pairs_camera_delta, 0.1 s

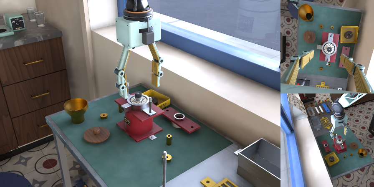R -1 -24 1032, 3 87 49, 81 -30 50, 122. Base. Camera 677, -2 -87 -49

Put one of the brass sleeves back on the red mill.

position x=+39 y=+0 z=-36 rotation rx=+0.1 ry=-0.2 rz=+0.3 | base forward=+0 left=+0 turn_left=+0.0
